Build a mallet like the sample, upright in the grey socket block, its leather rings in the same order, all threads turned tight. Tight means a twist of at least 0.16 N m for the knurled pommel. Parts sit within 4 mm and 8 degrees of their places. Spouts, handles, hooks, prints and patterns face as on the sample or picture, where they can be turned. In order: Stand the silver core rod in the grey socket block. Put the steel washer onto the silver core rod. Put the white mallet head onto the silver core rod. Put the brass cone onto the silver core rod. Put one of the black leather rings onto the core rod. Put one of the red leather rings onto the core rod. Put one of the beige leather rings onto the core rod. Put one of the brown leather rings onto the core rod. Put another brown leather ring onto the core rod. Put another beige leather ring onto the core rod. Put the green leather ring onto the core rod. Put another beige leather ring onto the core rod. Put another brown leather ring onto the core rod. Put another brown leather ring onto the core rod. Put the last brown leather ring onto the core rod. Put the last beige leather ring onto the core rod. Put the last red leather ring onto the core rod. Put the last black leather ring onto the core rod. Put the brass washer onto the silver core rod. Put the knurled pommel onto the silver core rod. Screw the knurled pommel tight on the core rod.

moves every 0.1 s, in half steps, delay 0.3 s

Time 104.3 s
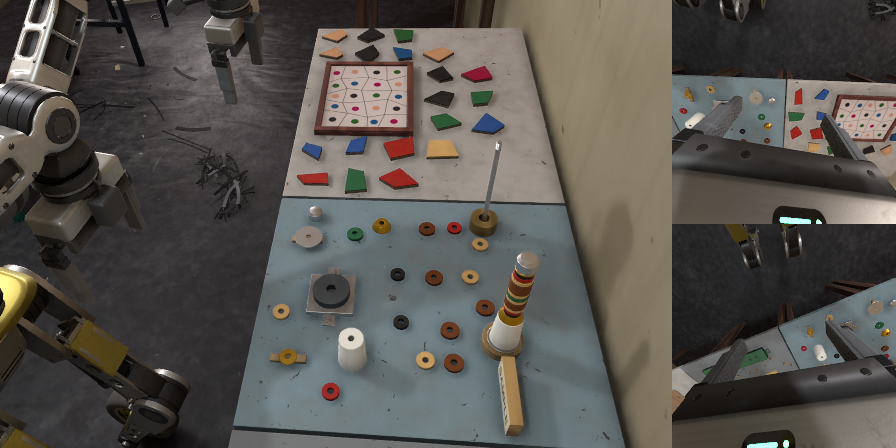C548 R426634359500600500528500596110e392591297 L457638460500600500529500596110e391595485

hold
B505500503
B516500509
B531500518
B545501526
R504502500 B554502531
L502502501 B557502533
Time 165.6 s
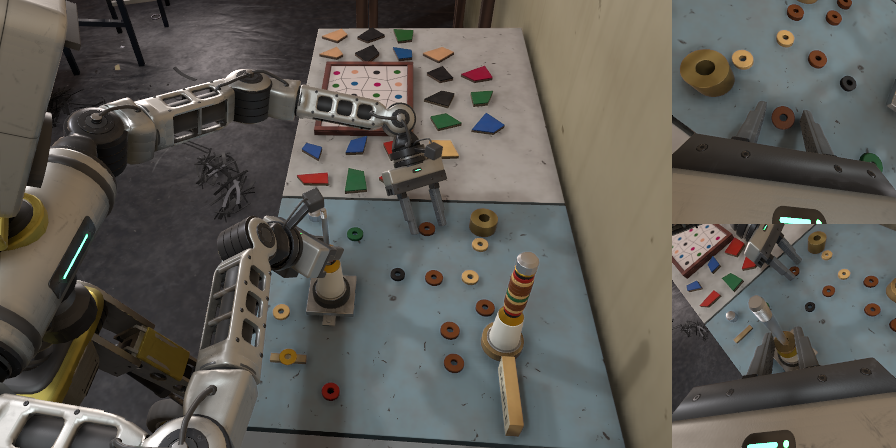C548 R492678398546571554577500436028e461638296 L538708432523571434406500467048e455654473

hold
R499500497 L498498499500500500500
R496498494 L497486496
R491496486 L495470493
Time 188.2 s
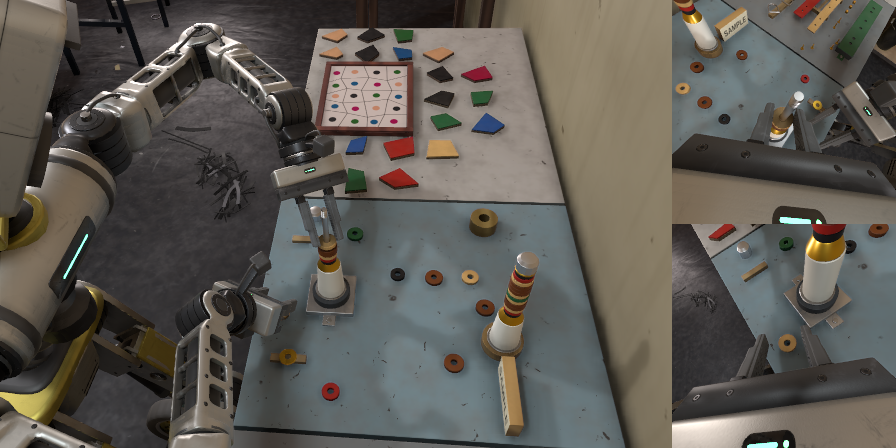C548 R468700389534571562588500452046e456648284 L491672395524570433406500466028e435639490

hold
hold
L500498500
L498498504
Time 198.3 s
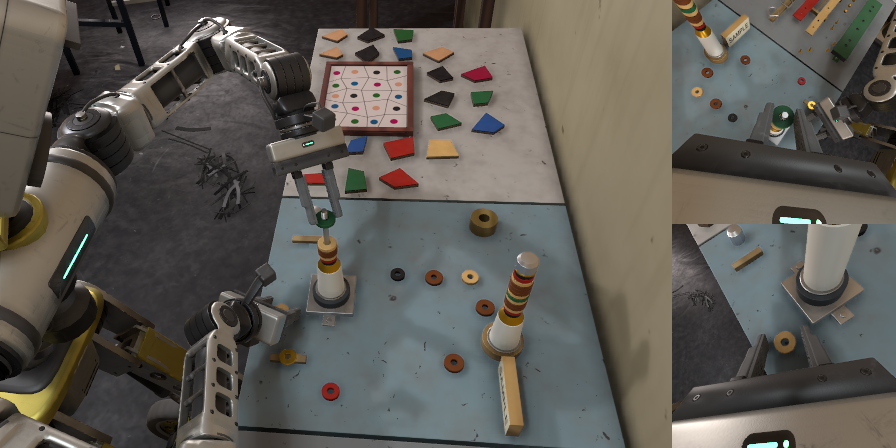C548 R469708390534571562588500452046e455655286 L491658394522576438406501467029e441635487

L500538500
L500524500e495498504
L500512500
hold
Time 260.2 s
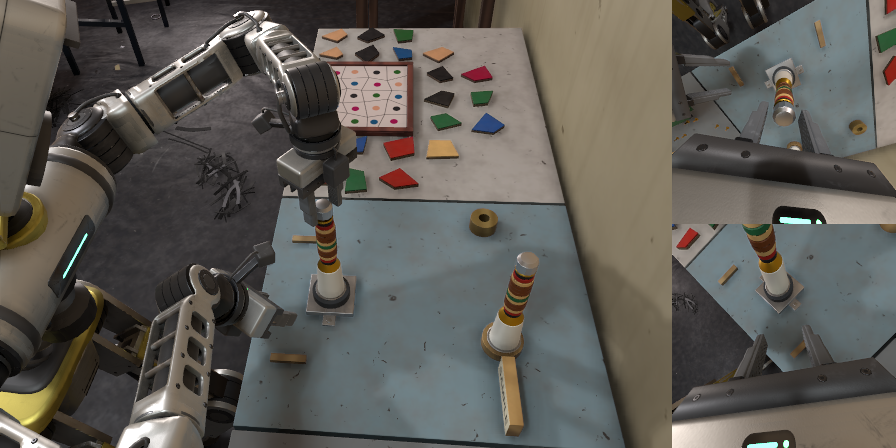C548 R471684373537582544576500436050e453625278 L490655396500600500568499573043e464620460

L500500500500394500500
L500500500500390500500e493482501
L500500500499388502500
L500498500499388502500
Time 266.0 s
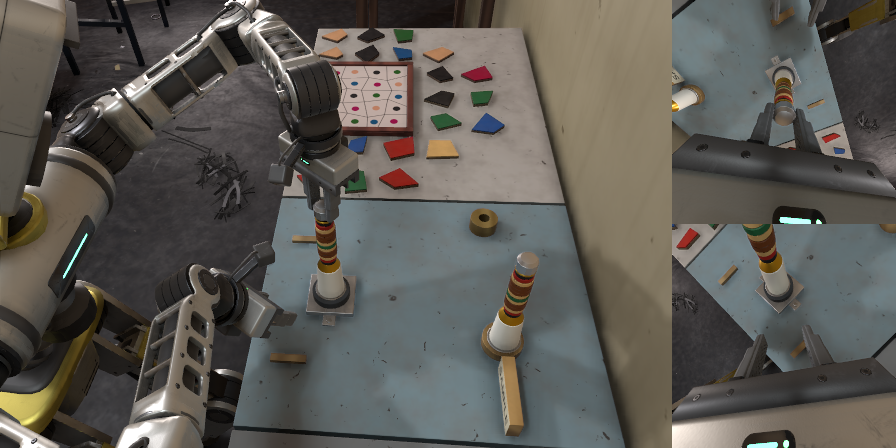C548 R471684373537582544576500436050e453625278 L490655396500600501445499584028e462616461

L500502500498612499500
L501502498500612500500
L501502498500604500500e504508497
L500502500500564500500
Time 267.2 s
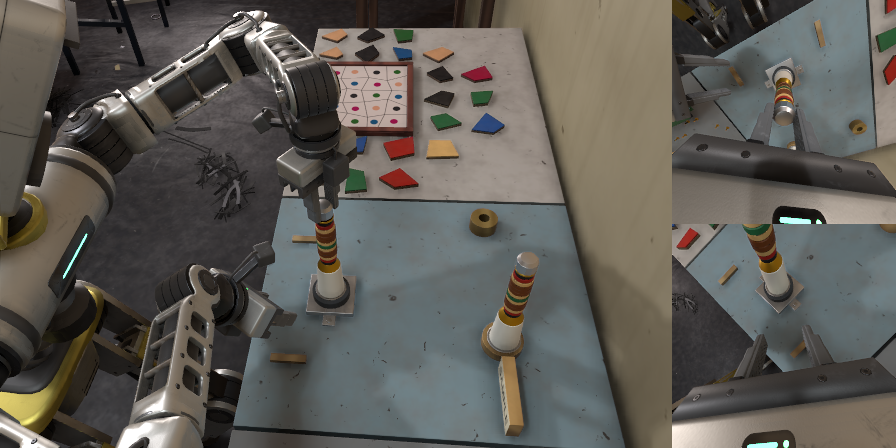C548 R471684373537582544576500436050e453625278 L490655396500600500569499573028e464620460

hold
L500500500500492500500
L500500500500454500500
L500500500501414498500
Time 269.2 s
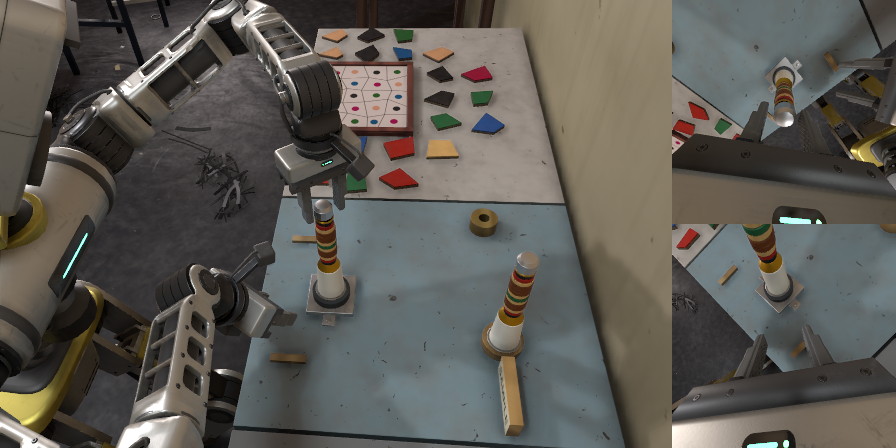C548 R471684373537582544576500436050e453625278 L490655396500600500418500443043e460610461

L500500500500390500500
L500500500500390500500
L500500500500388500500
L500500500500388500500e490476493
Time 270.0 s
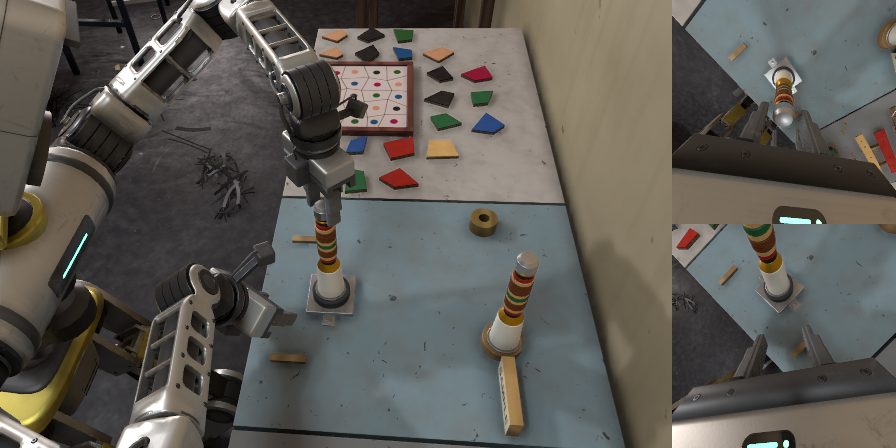C548 R471684373537582544576500436050e453625278 L490655396501600500564500423043e456602460

L500498500499434502500
L500500500500476500500
hold
L500500500
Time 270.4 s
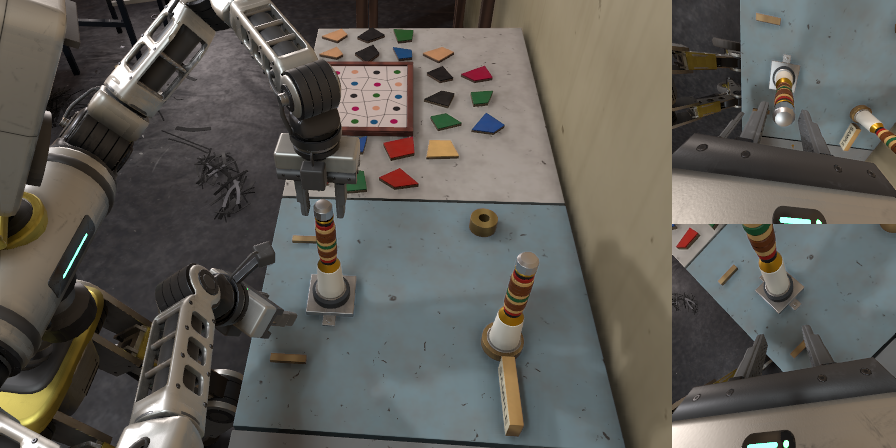C548 R471684373537582544576500436050e453625278 L490655396500600500600500492043e453597458

L500500500500500500481
hold
hold
hold
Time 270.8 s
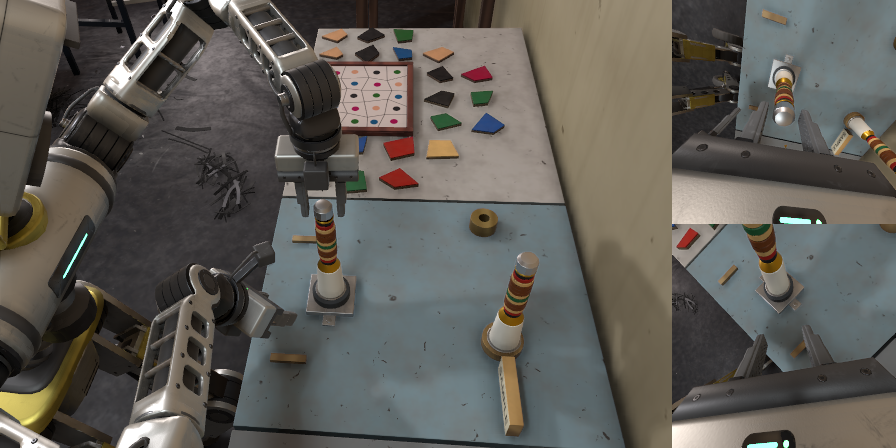C548 R471684373537582544576500436050e453625278 L490655396500600500600500494040e453596458

L500500500500508500494
L500500500500548500500
L500500500500588500500
L500500500500606500500
L500500500500610500500
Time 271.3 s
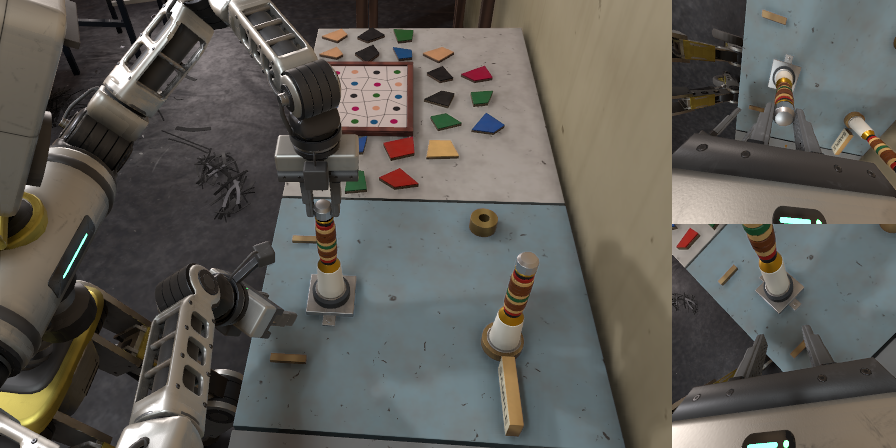C548 R471684373537582544576500436050e453625278 L490655396500600500600500492027e453597458

L500500500500612500500
L500500500500612500500e507516504
L500500500500612500500
L500500500501612498500
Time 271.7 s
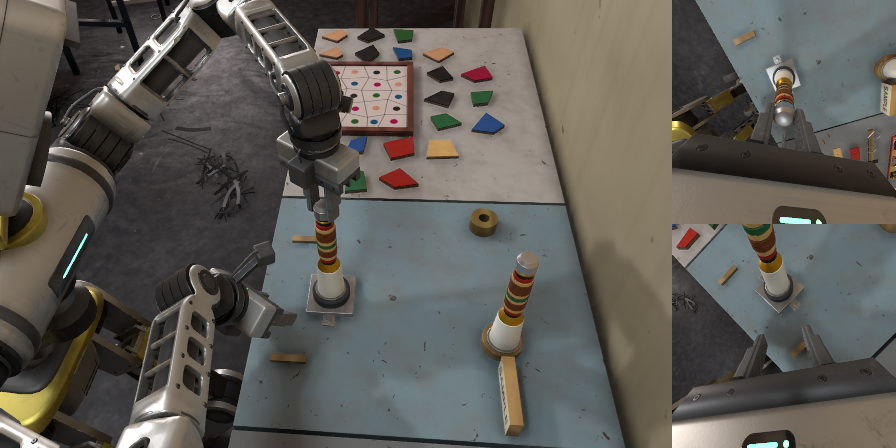C548 R471684373537582544576500436050e453625278 L490655396500600500569500428027e456602460

L500500500500612500500
L500500500500610500500e507514504
L500500500500610500500
L500500500498612499500
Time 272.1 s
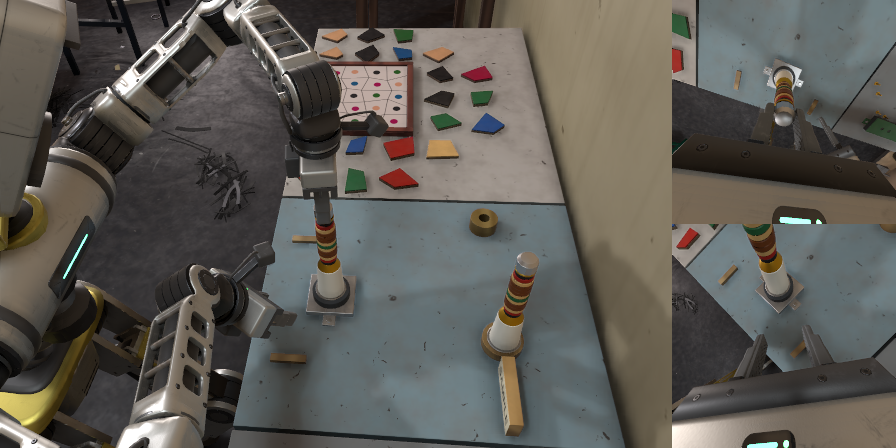C548 R471684373537582544576500436050e452625278 L490655396500600500493500400027e457606460

L500500500498612499500
L500500500500612500500e504512500
L501500498500612500500
L501500498500610500500
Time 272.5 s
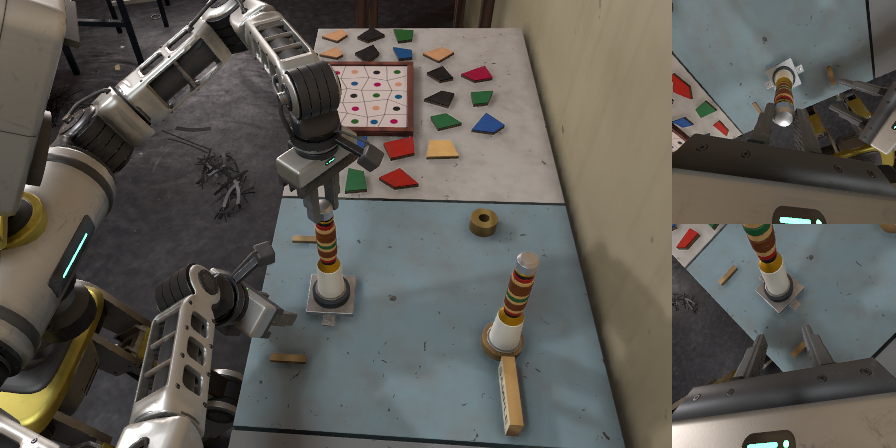C548 R471684373537582544576500436050e453625278 L490655396500600500416500446027e460611461

L500500500498610499500
L500500500498612499500e504510502
L500500500500612500500
L501500498500612500500
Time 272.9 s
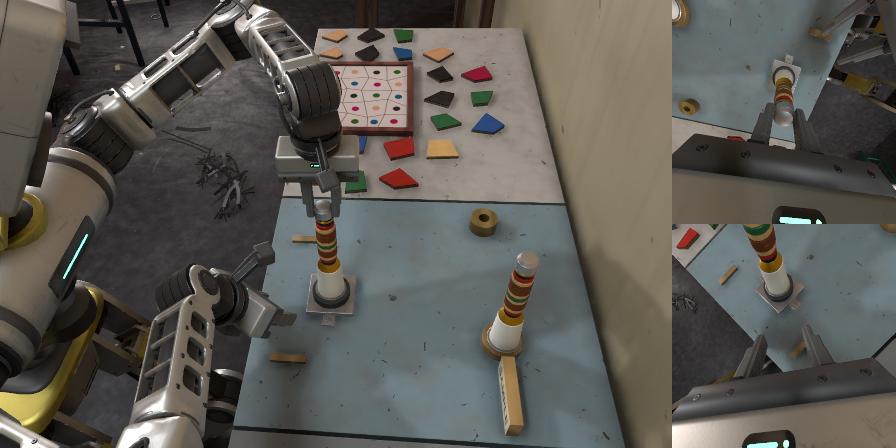C548 R471684373537582544576500436050e452625278 L490655396500600500401500516027e461613461

L500500500500612500500
L500500500500612500500
L500500500500610500500e504512502
L500500500500610500500
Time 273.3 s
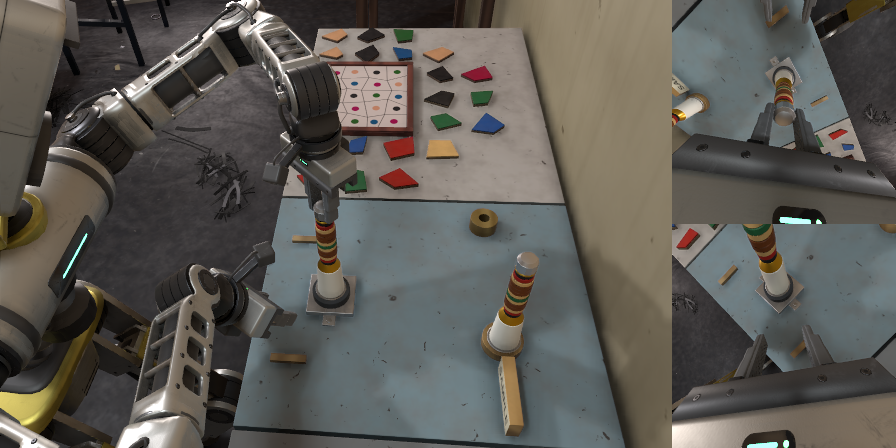C548 R471684373537582544576500436050e453625278 L490655396500600500445500584027e462616461

L500500500500612500500
L500500500500604500500e503510499
L500500500500566500500
L500500500500524500500
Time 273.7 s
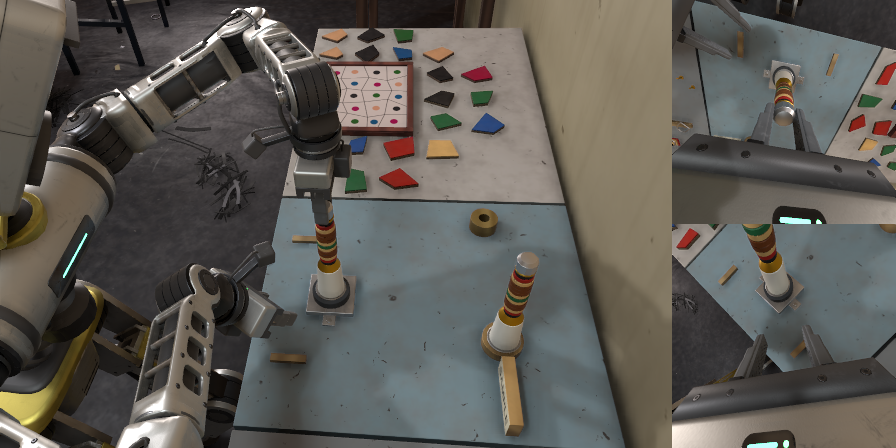C548 R471684373537582544576500436050e453625278 L490655396500600500524500597027e463619461

hold
hold
L500500500500500500516
hold
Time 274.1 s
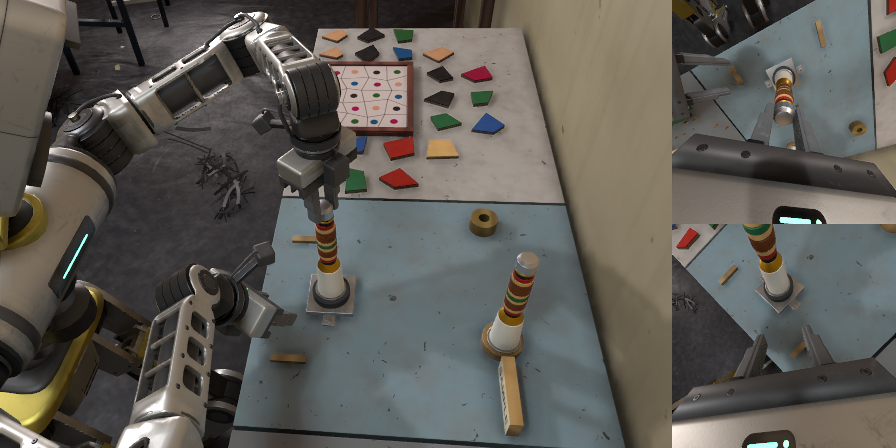C548 R471684373537582544576500436050e452625278 L490655396500600500568500573027e464620461

hold
hold
L500500500500474500500
L500500500500432500500
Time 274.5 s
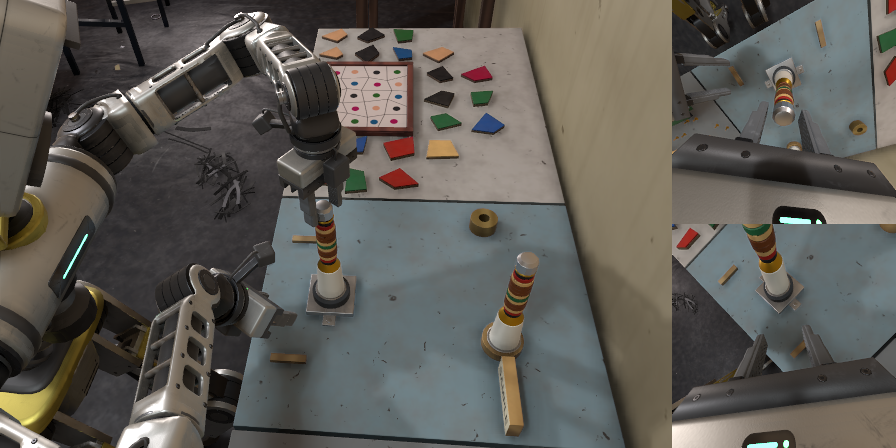C548 R471684373537582544576500436050e452625278 L490655396500600500568500573043e464620460

L500500500500400500500
L500500500500390500500e494484504
L500500500500388500500
L500500500500388500500
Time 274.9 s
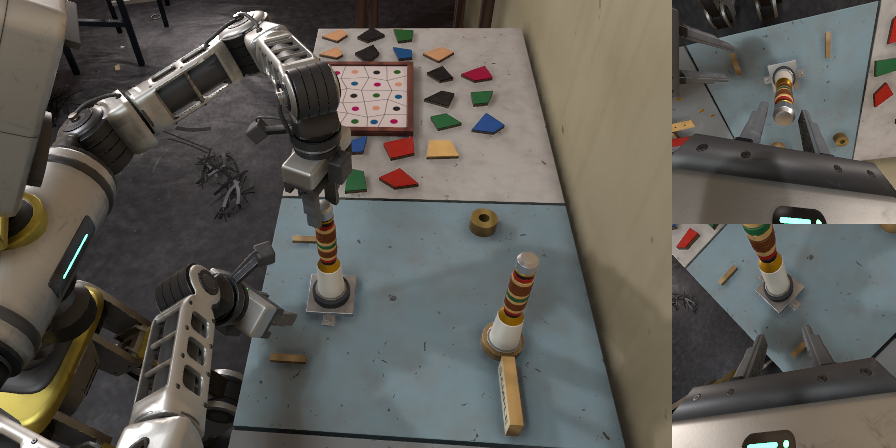C548 R471684373537582544576500436050e452625278 L490656396500600500531500595043e463620461

L500500500500390500500e495488502
L500500500500390500500
L500500500500388500500e492482503
L500500500498388499500
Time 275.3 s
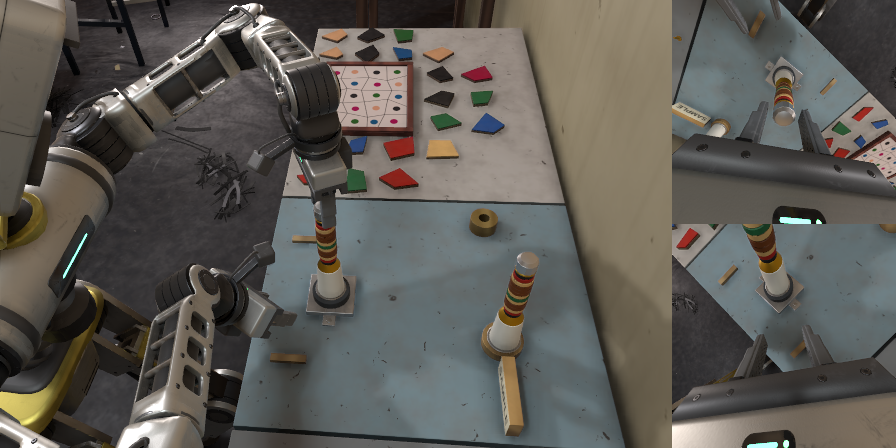C548 R471684373537582544576500436050e453625278 L490656396500600500451500587043e462616461

L500498500498390499500
L500500500500390500500
L500500500500388500500e492482498
L500500500500388500500
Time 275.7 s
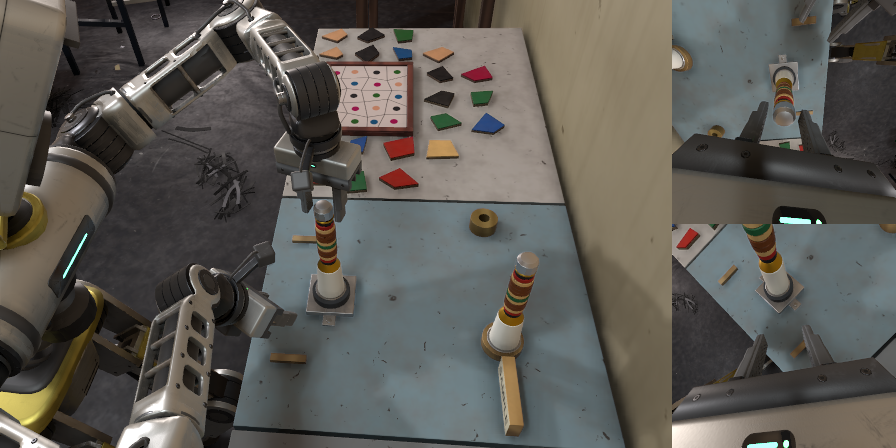C548 R471684373537582544576500436050e453625278 L490656396500600500405501532043e461614461

L500498500500390500500
L500500500500390500500
L500500500500388500500e491480500
L500500500500388500500
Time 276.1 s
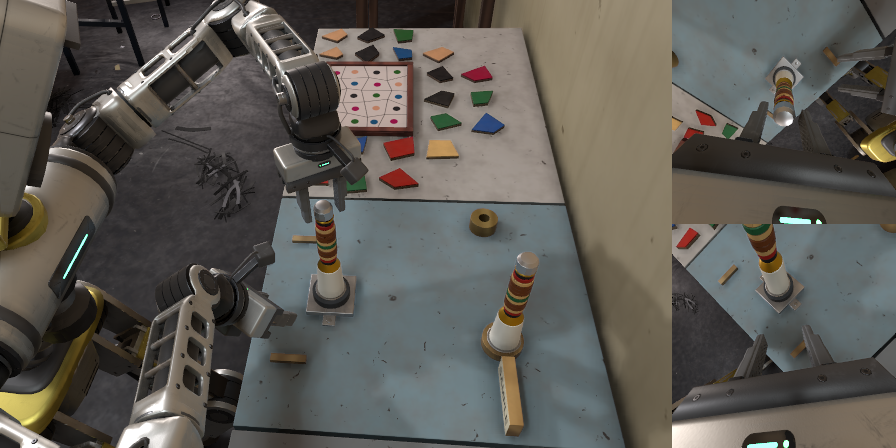C548 R471684373537582544576500436050e452625278 L490655396500600500418500443043e459610461

L500500500500390500500
L500500500500390500500e490480497
L500500500500388500500
L500500500500388500500
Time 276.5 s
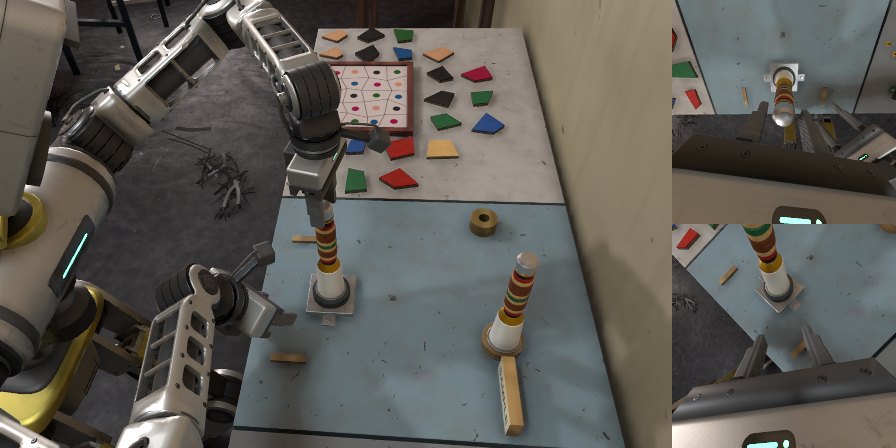C548 R471684373537582544576500436050e453625278 L490655396500600500476500403043e458607461

L500500500500390500500
L500500500500390500500e488476494
L500500500500388500500
L500500500500388500500
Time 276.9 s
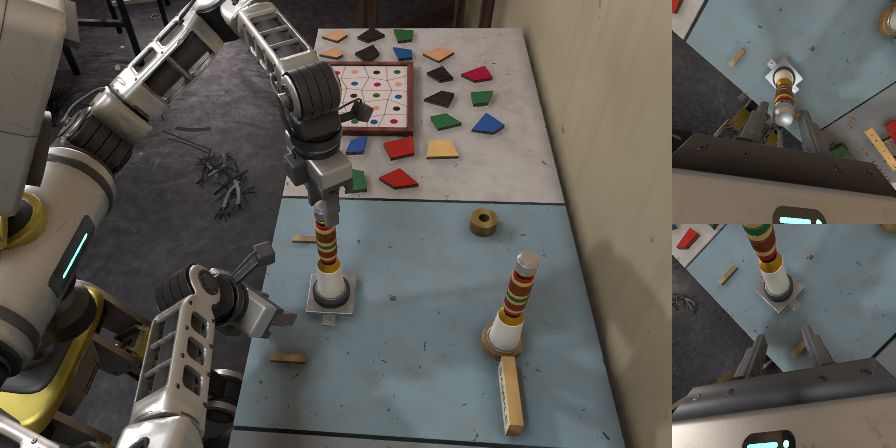C548 R471684373537582544576500436050e453625278 L490656396500600500564500423043e456602460

L500500500500414500500
L500500500500458500500
hold
hold
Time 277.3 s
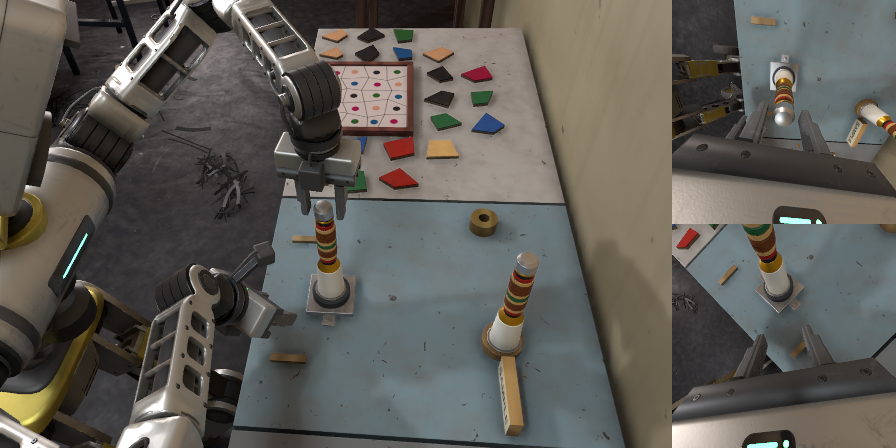C548 R471684373537582544576500436050e453625278 L490656396500600500599500483043e454598459

L500500500500500500481
hold
hold
L500500500500502500494
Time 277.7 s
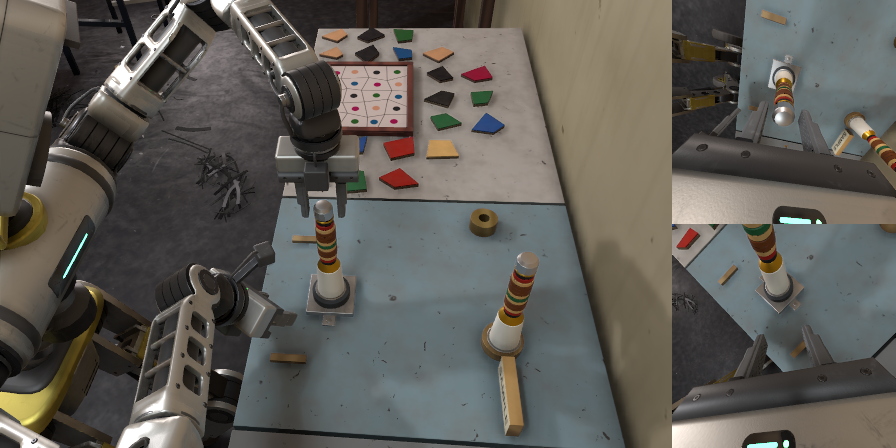C548 R471684373537582544576500436050e453625278 L490656396500600500600500493043e453598458

hold
hold
L500500500500508500500
L500500500500546500500
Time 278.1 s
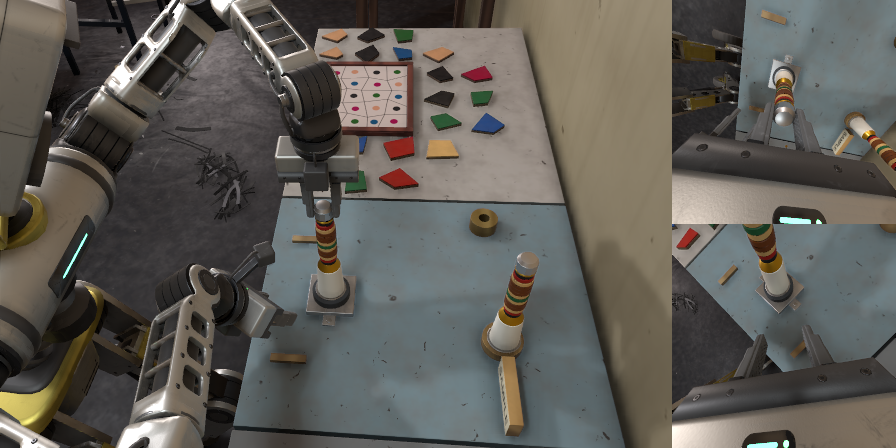C548 R471684373537582544576500436050e453625278 L490656396500600500600500493027e453598458

L500500500500586500500
L500500500500606500500e508518506
L500500500500612500500
L500500500500612500500
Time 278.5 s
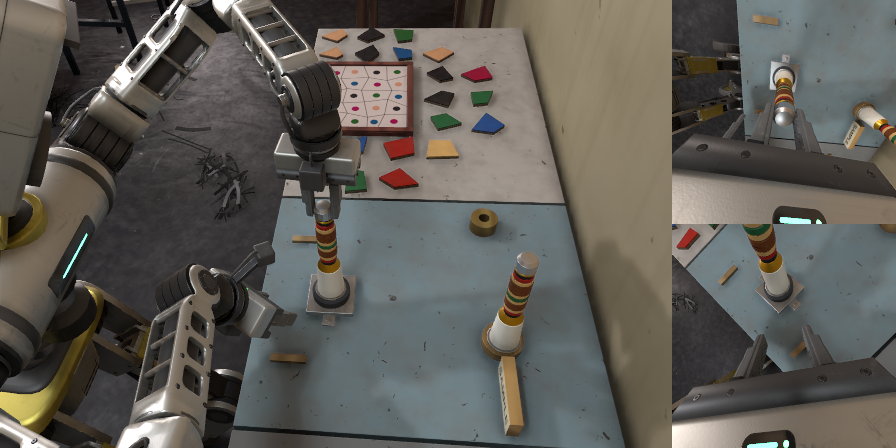C548 R471684373537582544576500436050e453625278 L490656396500600500595500470027e454599459

L500500500500612500500
L500500500500612500500e507514504
L500500500500610500500
L500500500500610500500
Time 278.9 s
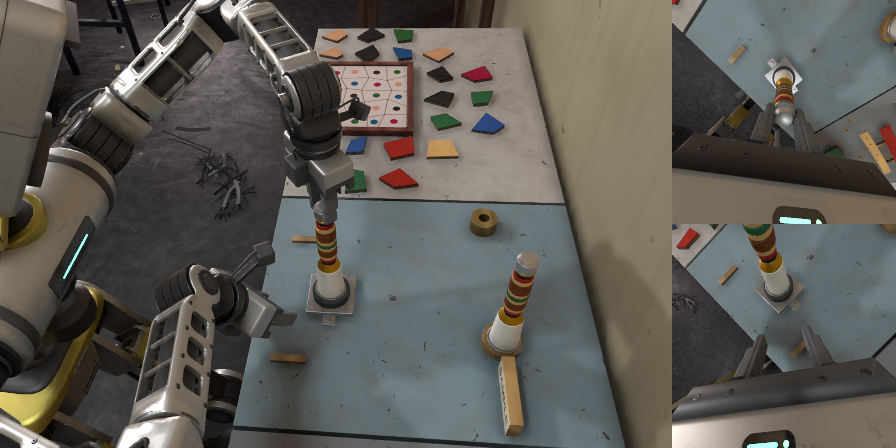C548 R471684373537582544576500436050e452625278 L490656396500600500543500410027e456603460

L500500500500612500500
L500500500500612500500
L500500500498612499500e505512503
L500500500498612499500
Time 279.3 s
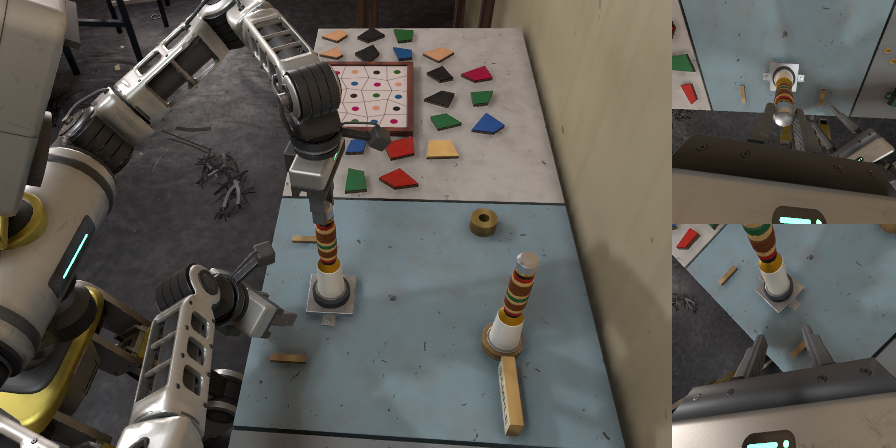C548 R471684373537582544576500436050e452625278 L490656396500600500453500412027e459608461

L500500500500610500500
L500500500500610500500
L500500500500612500500
L500500500498612499500e504512500
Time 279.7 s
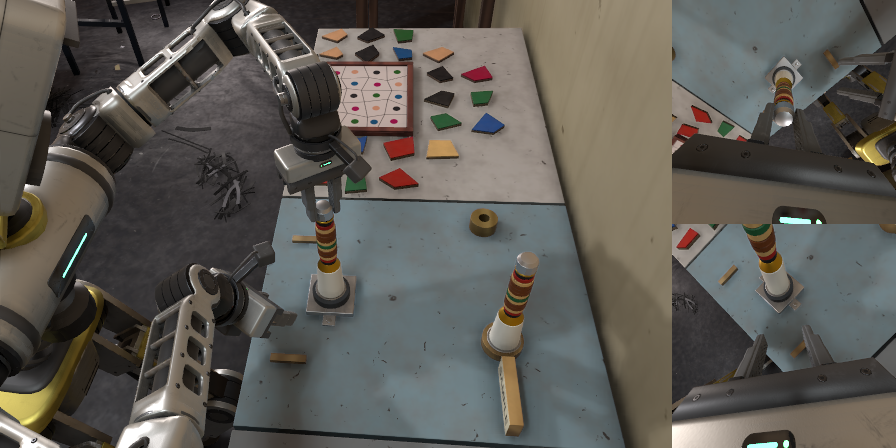C548 R471684373537582544576500436050e453625278 L490656396500600500406500466027e460610461

L500500500500612500500
L500500500500612500500
L500500500500612500500
L500500500500612500500e503508499
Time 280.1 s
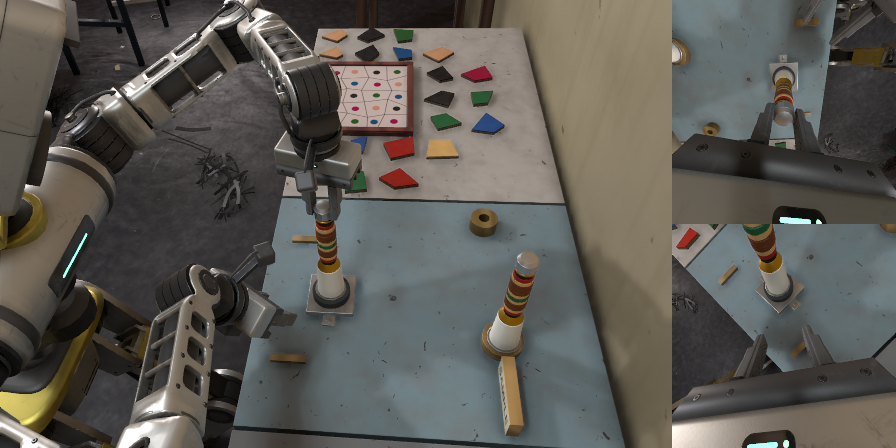C548 R471684373537582544576500436050e453625278 L490656396500600500411500546027e461614461

L500500500500616500500
L498500499500620500490
L498500499500618500500
L498500499500616500493
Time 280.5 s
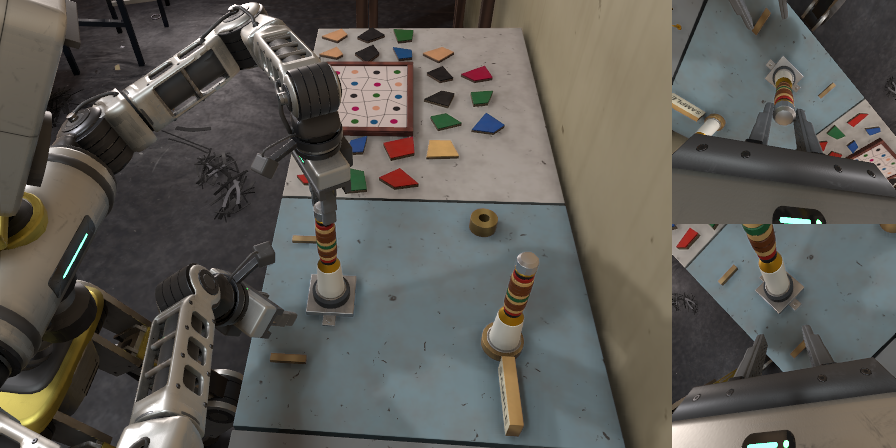C548 R471684373537582544576500436050e453625278 L490656396500600500471500596029e462617461

L498500499500612500500e503508499
L500500500500574500500
L500500500500530500500
L500500500500508500504
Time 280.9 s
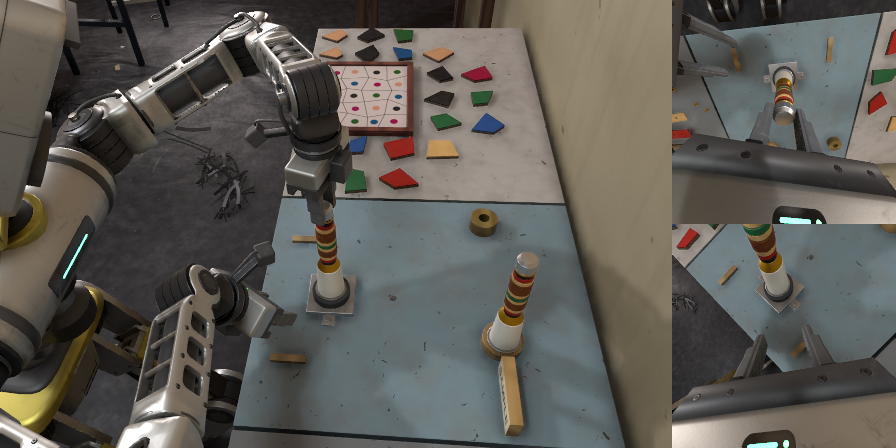C548 R471684373537582544576500436050e453625278 L490656396500600500550500587029e464620460

hold
hold
hold
L500500500500500500516
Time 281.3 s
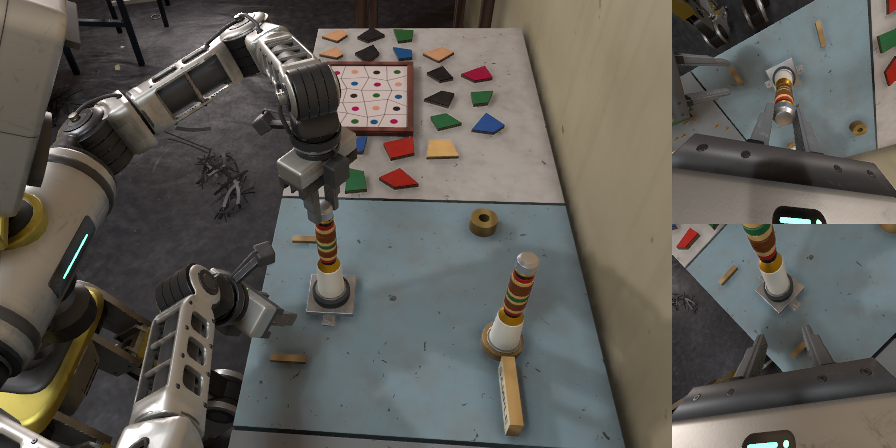C548 R471684373537582544576500436050e452625278 L490656396500600500568500573028e464620460

hold
hold
hold
L500500500500476500500
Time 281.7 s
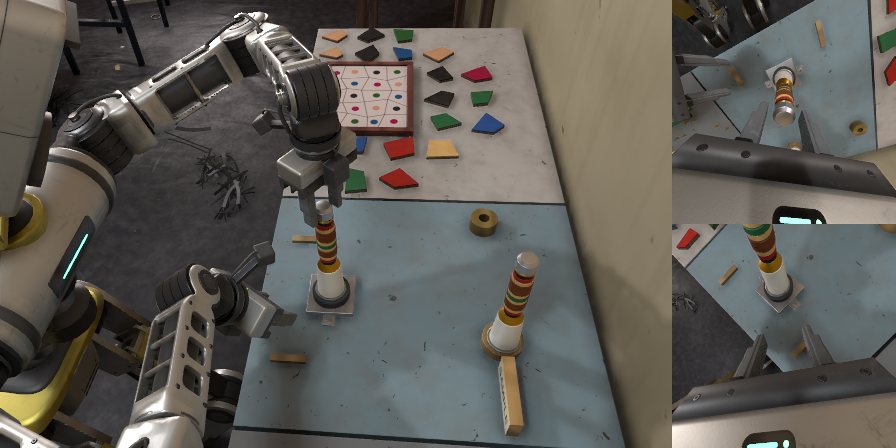C548 R471684373537582544576500436050e452625278 L490656396500600500568500573043e464621460

L500500500500432500500
L500500500500400500500
L500500500500390500500e494484504
L500500500500388500500
L500500500500386500500
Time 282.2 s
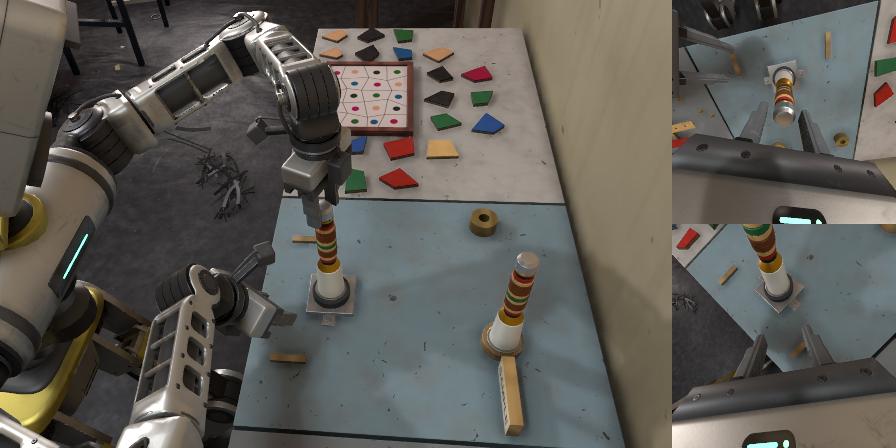C548 R471684373537582544576500436050e452625278 L490656396500600500531500595043e463620461

L500500500500388500500
L500500500498388499500e492484503
L500500500500388500500
L500500500500388500500
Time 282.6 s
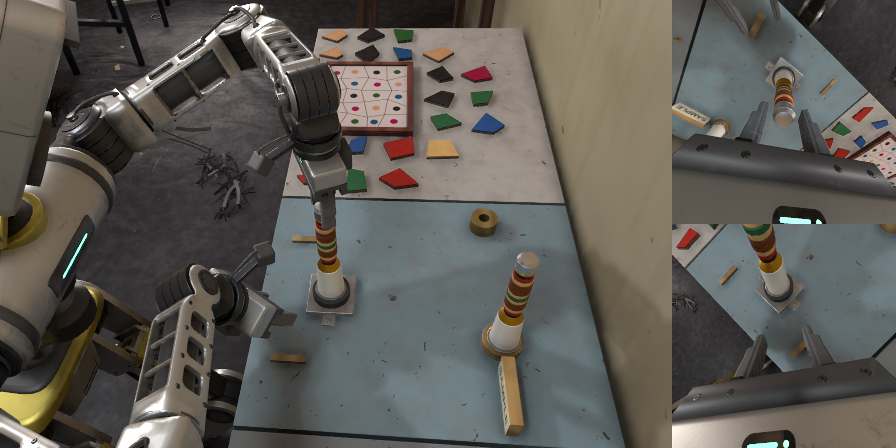C548 R471684373537582544576500436050e453625278 L490656396500600500460500591043e463617461

L501500498500388500500
L500500500500388500500e492482503
L500498500500388500500
L500500500500388500500
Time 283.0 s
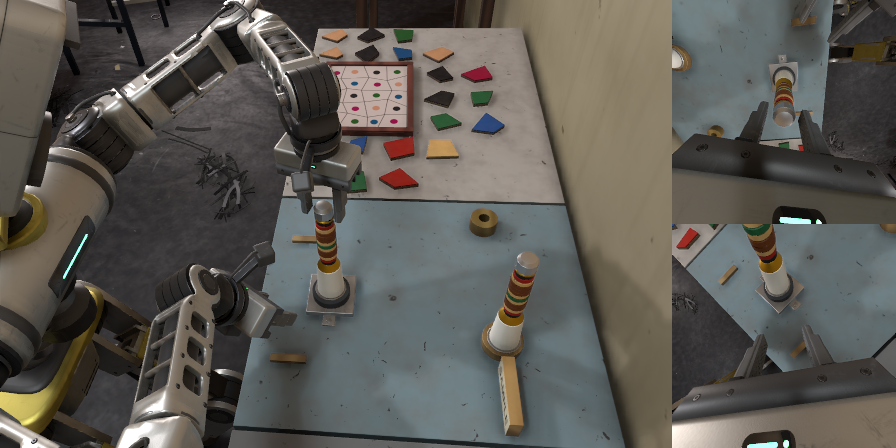C548 R471684373537582544576500436050e452625278 L490656396500600500405500531043e461614461

L500500500500412500500
L500500500500456500500
hold
hold
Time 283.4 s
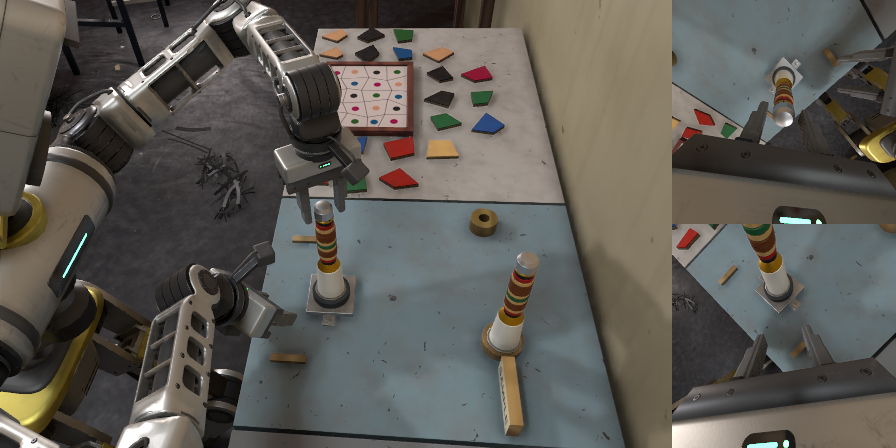C548 R471684373537582544576500436050e453625278 L490656396500600500415500447043e460611461

L500500500500502500480
hold
hold
hold
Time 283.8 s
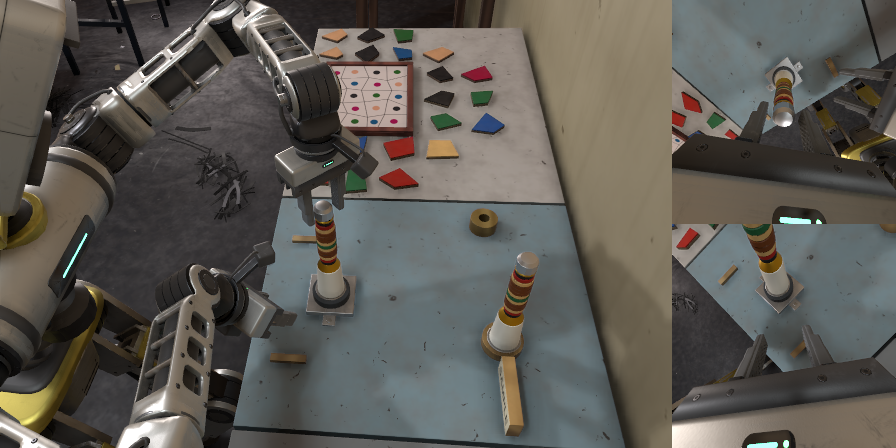C548 R471684373537582544576500436050e453625278 L490656396500600500418500443037e460610461

L500500500500508500493
L500500500500544500504e499502502
L499500502500586500500
L499500502500610500500
L500500500500614500500
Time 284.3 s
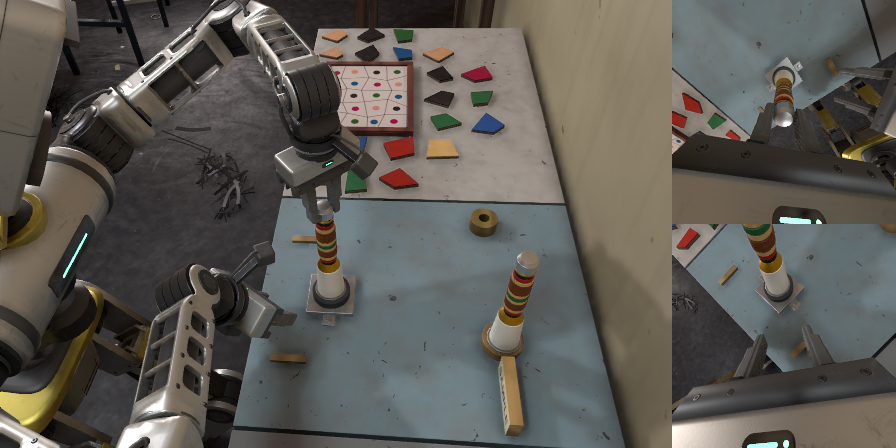C548 R471684373537582544576500436050e453625278 L490656396500600500417500445028e460611461

L500500500500612500500e504510500
L500500500500612500500
L500500500500616500500
L500500500500616500490
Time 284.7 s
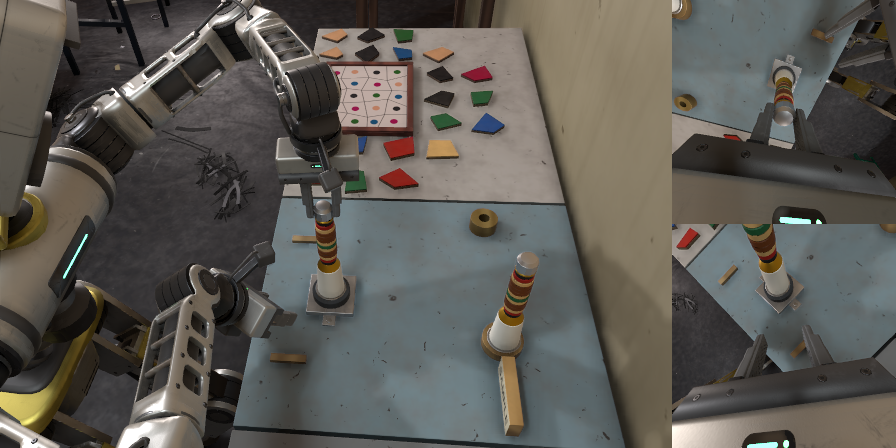C548 R471684373537582544576500436050e452625278 L490656396500600500401500510028e461613461

L500500500500612500500
L498500499500604500494e504506497
L498500499500570500500
L498500499500532500490
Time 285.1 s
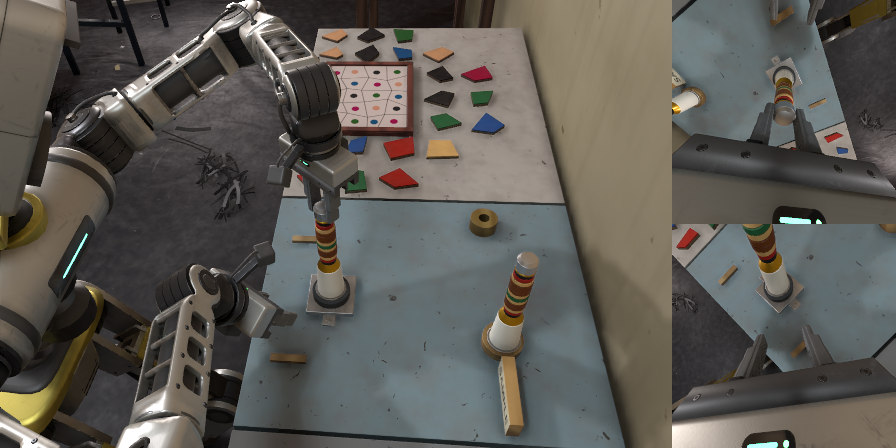C548 R471684373537582544576500436050e453625278 L490656396500600500439500579028e462616461

hold
hold
L500500500500504500504
hold
